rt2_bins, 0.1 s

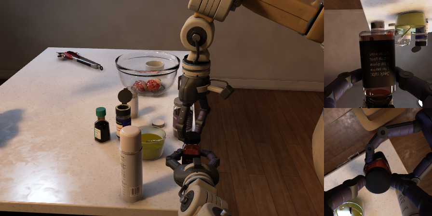R 363 -178 177, 0 0 -100, 53 85 0, 31, tips 0 -24 145, 0 24 146. L 362 -175 127, 8 -99 -15, 100 8 0, 35, tips 0 26 146, 0 -25 145. Camera 386 536 581, 6 -90 -43, -100 -7 1

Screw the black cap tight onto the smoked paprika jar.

0 128 128 128 128 128 125 221 128 128 128 128 128 128 128 128 128 128 128 128 215 128 128 128 128 128 128
